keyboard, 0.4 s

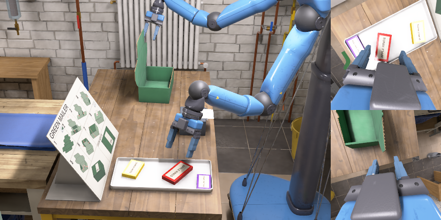R -84 800 2125, -29 85 -44, -96 -27 11, 45. L 51 903 1258, -31 88 -37, -77 0 64, 83. Base. Camera 1008, 0 51 86, 100 0 0

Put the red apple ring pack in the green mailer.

L> d2 f20 s13 q2
